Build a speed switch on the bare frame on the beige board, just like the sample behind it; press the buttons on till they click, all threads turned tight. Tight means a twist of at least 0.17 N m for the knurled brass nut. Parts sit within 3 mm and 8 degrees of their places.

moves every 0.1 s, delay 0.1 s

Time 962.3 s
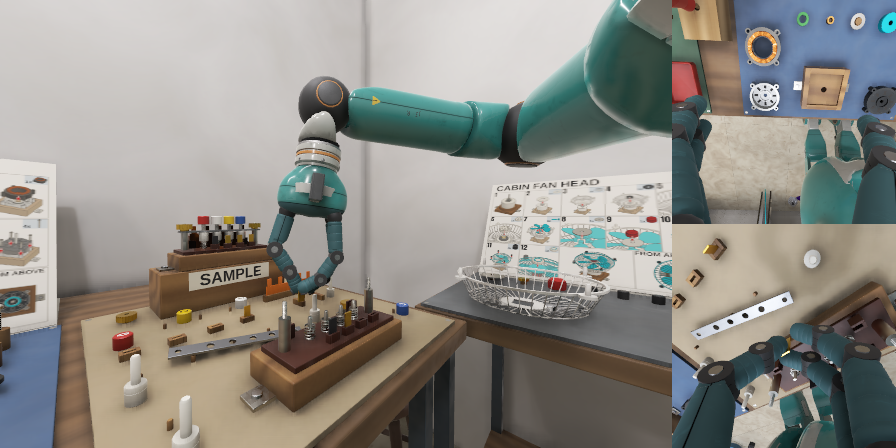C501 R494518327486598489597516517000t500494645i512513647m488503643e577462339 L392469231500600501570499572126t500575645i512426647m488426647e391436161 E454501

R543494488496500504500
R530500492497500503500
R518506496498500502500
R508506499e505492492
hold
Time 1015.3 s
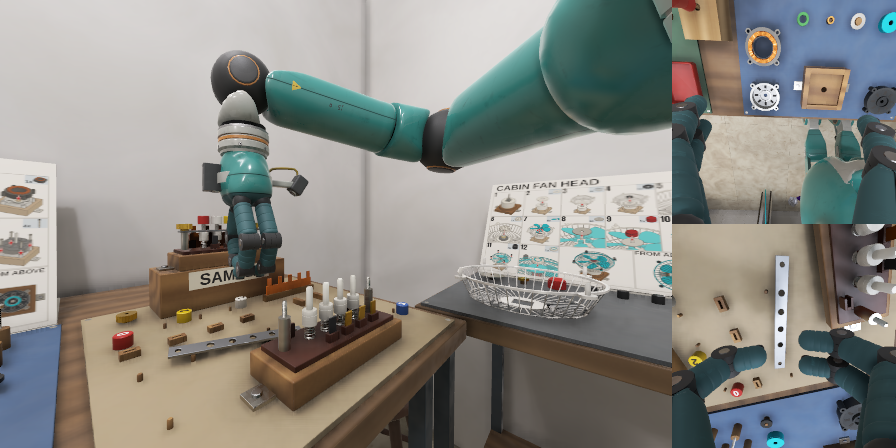C501 R472519326502600497555496417023t500478629i512518630m488518630e542470347 L392469231500600501570499572126t500575645i512426647m488426647e391436161 E454501

R498513499500503500500t500501501i500502501m500502501
R499511500500503500500
R500509500i500502501m500502501
R500509500500502500500
R500507500
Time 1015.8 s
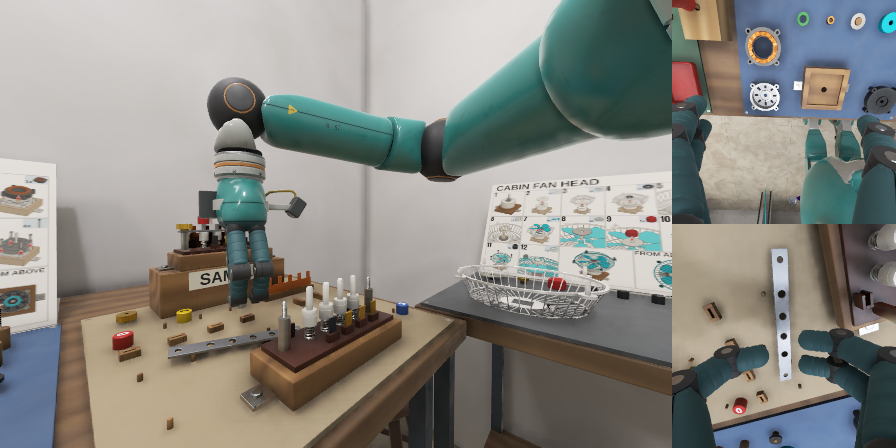C501 R471524326502600497551496414023t500479629i512519631m488519631e541472347 L392469231500600501570499572126t500575645i512426647m488426647e391436161 E454501

hold
hold
hold
R500506500
R501514500
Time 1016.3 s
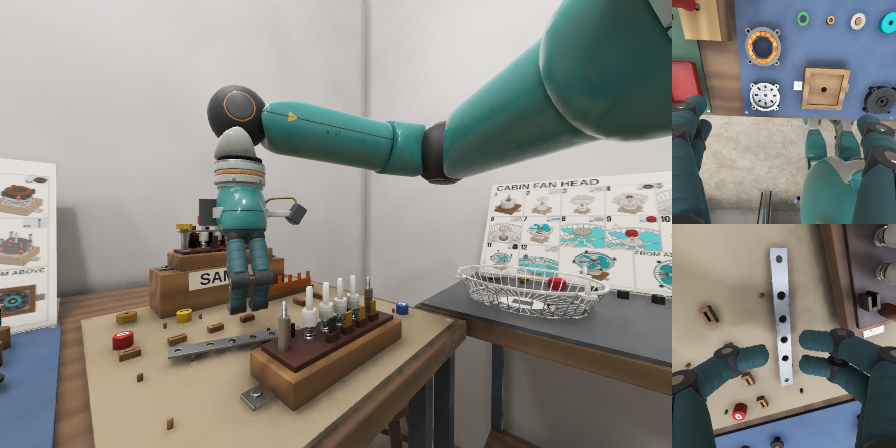C501 R471526326502600497550496413023t500479629i512520631m488519631e542473347 L392469231500600501570499572126t500575645i512426647m488426647e391436161 E454501

R501520499
R500522500
R500518500
R500512500
R500506500
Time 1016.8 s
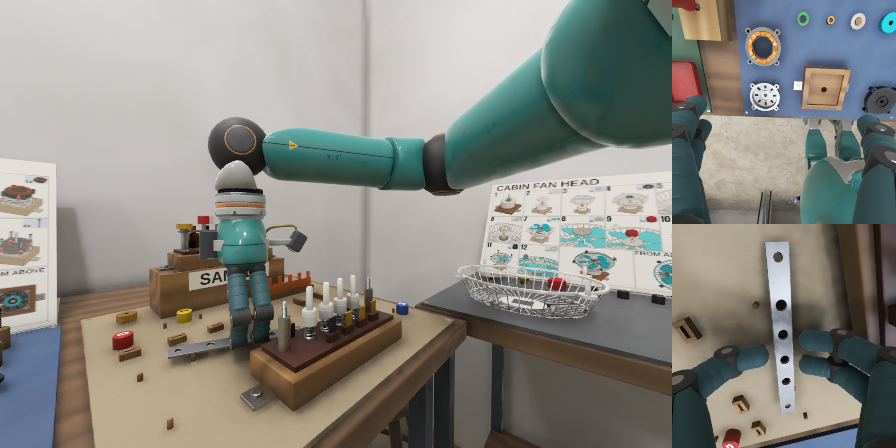C501 R471537326502600497550496413023t500479629i512520631m488519631e542478347 L392469231500600501570499572126t500575645i512426647m488426647e391436161 E454501

hold
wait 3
R500501500
R500502500
R500503500
hold
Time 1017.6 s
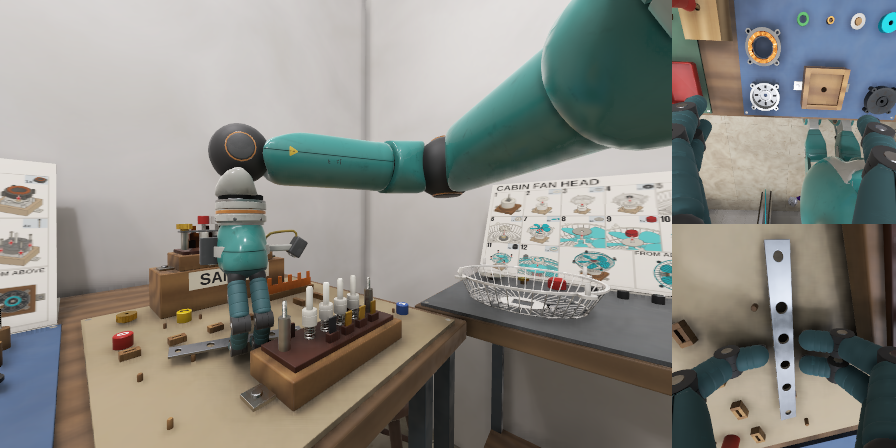C501 R471538326502600497550496413023t500479629i512520631m488519631e542479347 L392469231500600501570499572126t500575645i512426647m488426647e391436161 E454501

R500502500
R500502500
R500503500
R500503499
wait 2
R500500500500500502500
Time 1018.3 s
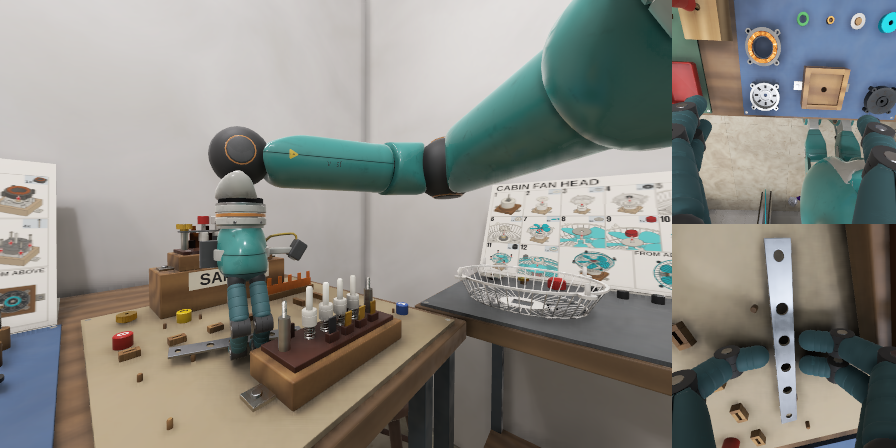C501 R471538326502600497550497413023t500480629i512520631m488519631e542479347 L392469231500600501570499572126t500575645i512426647m488426647e391436161 E454501

R501500499501500504500t500500501
R501499499501501505500
R501498500501501505500t500500501
hold
R500499500500500501500
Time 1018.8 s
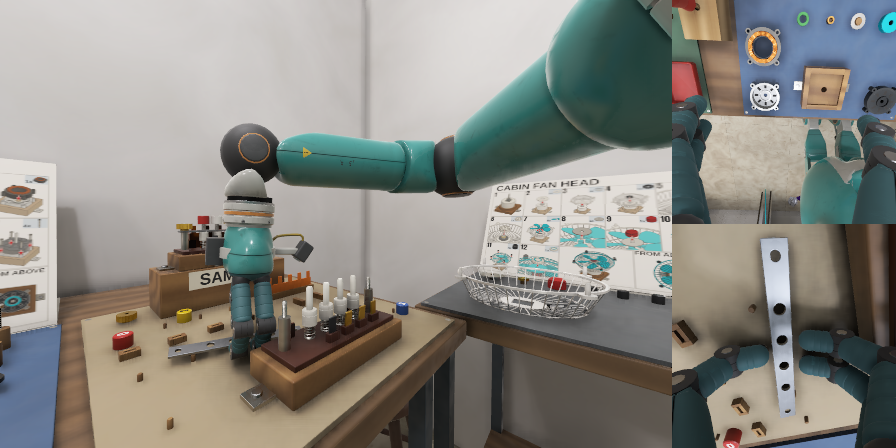C501 R472538325495600499549501413023t500479630i512519631m488519631e546478347 L392469231500600501570499572126t500575645i512426647m488426647e391436161 E454501

hold
R500500500t500500499
Rt500505499i500496500m500496500
Ri500495500m500495500
Ri500495500m500495500
Rt500503500i500495500m500495500
Rt500503500i500495500m500495500
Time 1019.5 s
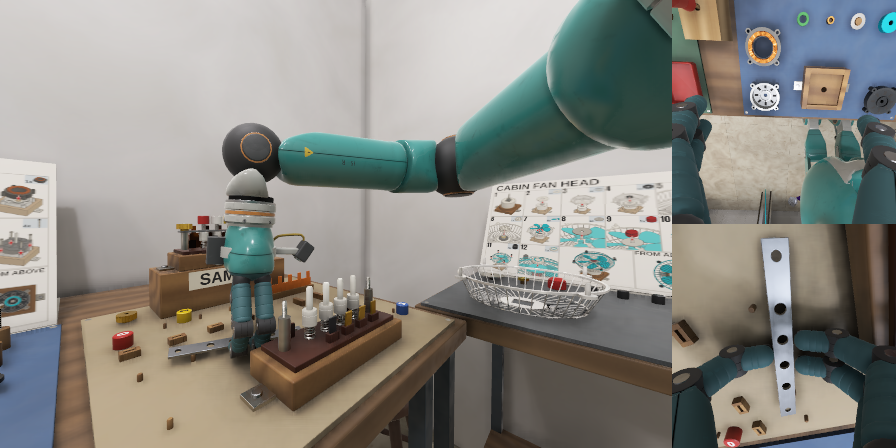C501 R472538325494600499549501413015t500484629i512516631m488515631e546478347 L392469231500600501570499572126t500575645i512426647m488426647e391436161 E454501

Rt500498500i500497500m500500499
Rt500500499i500499499m500499499
Rt500502498i500498498m500498498
Ri500499498
Rt500503499i500498499m500497499
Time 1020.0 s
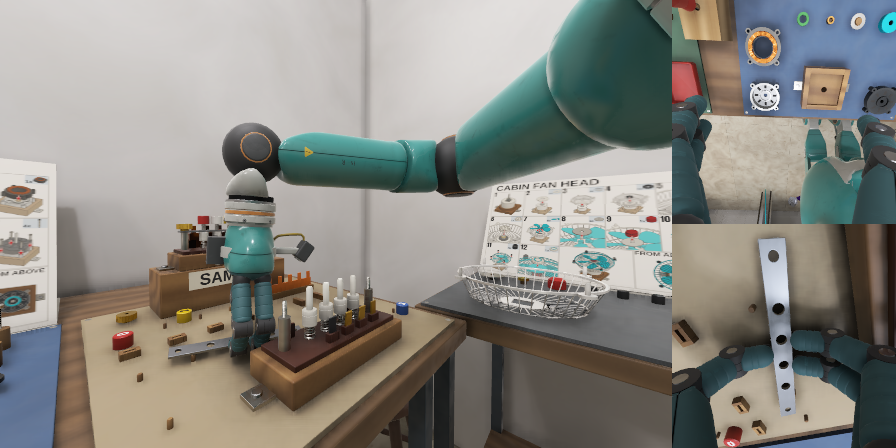C501 R472538325495600499549501413012t500484629i512513630m488513630e546478347 L392469231500600501570499572126t500575645i512426647m488426647e391436161 E454501

hold
hold
Rt500501500i500499500m500499500
Rt500500499i500500499m500501500
Rt500498500i500502500m500502500
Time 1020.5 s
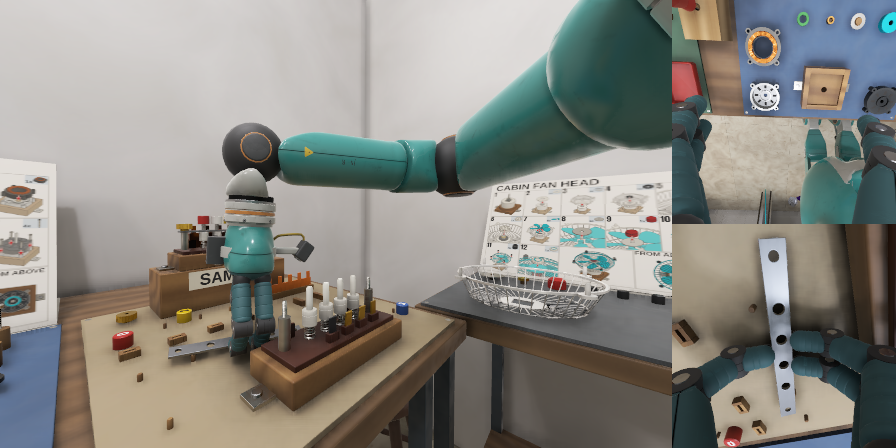C501 R472538325495600499549501413012t500484629i512513630m488513630e546478347 L392469231500600501570499572126t500575645i512426647m488426647e391436161 E454501

Rt500498500i500503500m500503500
Rt500498500i500502500m500502500
hold
R500499500501500501500i500502500m500501500
R500498500504500503500
R500498500504500503500
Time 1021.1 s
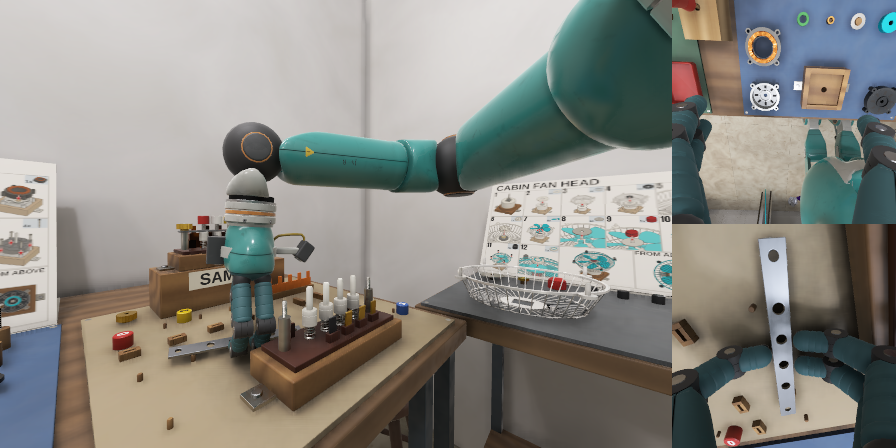C501 R471537326493600501549505413018t500482629i512516630m488516630e547478347 L392469231500600501570499572126t500575645i512426647m488426647e391436161 E454501

Rm500501500
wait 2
Rt500505500i500495500m500495500
Rm500495500
hold
Rt500503500i500495500
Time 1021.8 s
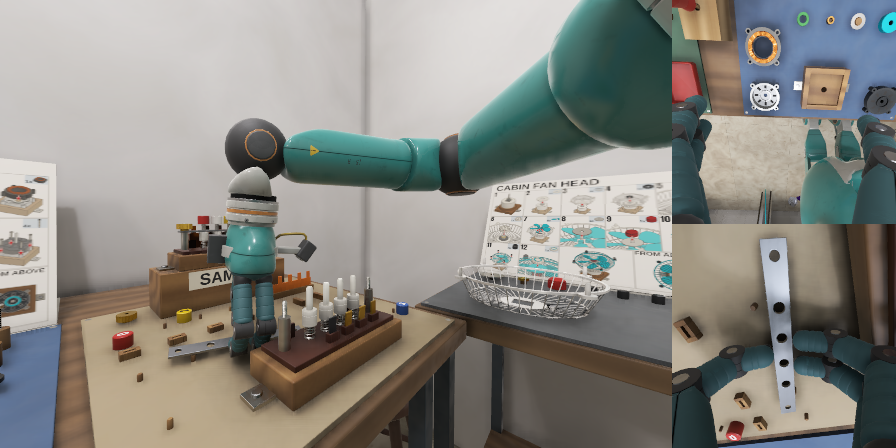C501 R471537325491600503549506413011t500485629i512513630m488514631e547478347 L392469231500600501570499572126t500575645i512426647m488426647e391436161 E454501

R500500500t500499500i500499500m500499500
Rt500502499i500498499m500498499
Rt500502498
Rt500503499i500497499m500497499
Rt500503499
hold
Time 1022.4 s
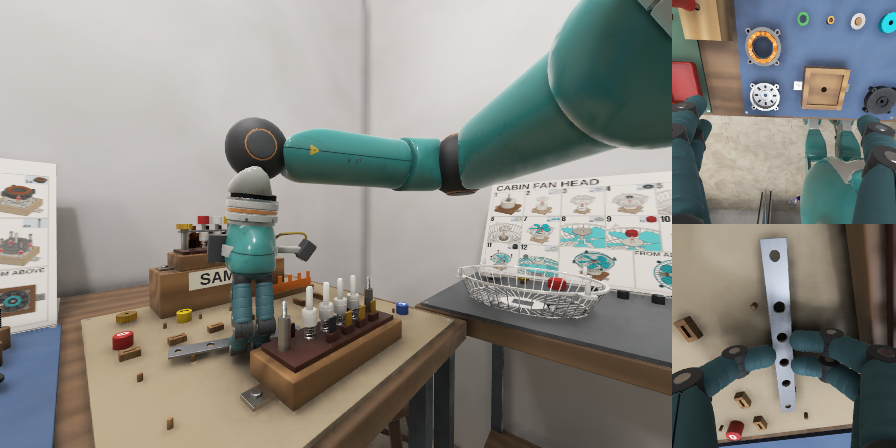C501 R471537325491600503549506413010t500485629i512512631m488513631e547478347 L392469231500600501570499572126t500575645i512426647m488426647e391436161 E454501

hold
R500497500501500500500
R500494500
R500491500
R502488500500499499500
R507483499499497498500
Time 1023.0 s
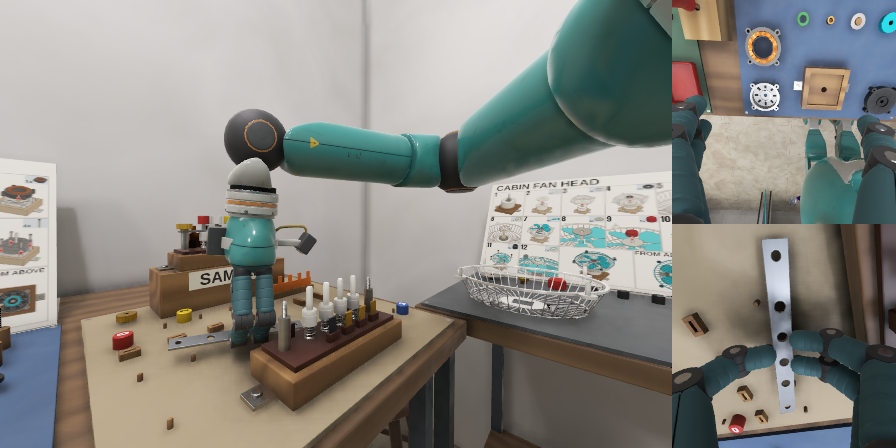C501 R472534325492600503549507413010t500485629i512512631m488513631e547477347 L392469231500600501570499572126t500575645i512426647m488426647e391436161 E454501

R513478498498495498500
R520474497498494497500
R526472496498493496500
R529473496498492495500
R530473496497492495500
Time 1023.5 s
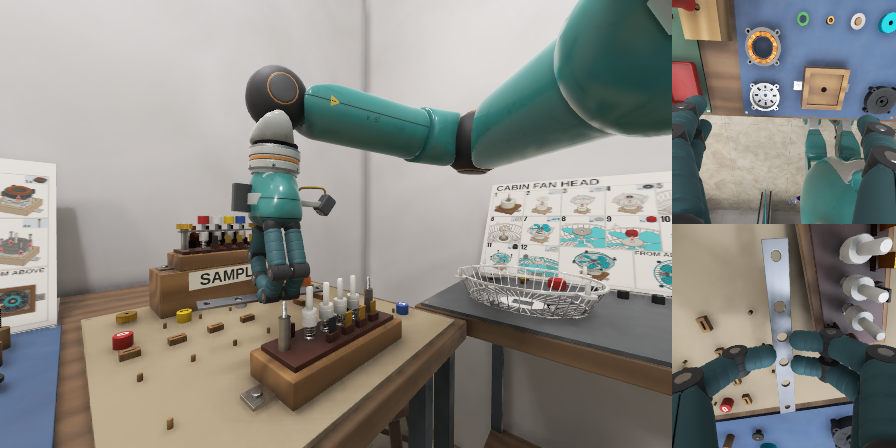C501 R482521324497600500558502419010t500485629i512512631m488513631e553469346 L392469231500600501570499572126t500575645i512426647m488426647e391436161 E454501

R530474496497492496500
R529477496497492496500
R527489495497492496500
R522503496497493496500
R514512498498495497500
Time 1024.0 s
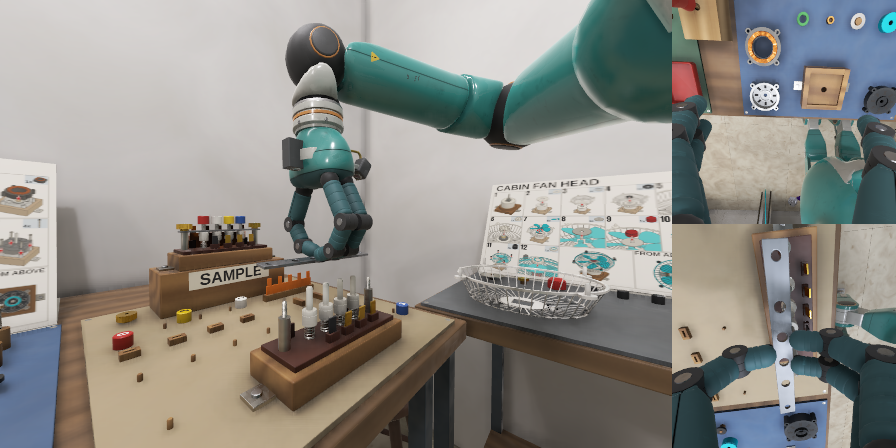C501 R497511321504600495569493428010t500485629i512512631m488513631e565461343 L392469231500600501570499572126t500575645i512426647m488426647e391436161 E454501

R505513500498497498500
R501508500
hold
hold
hold
R499501501499501498500
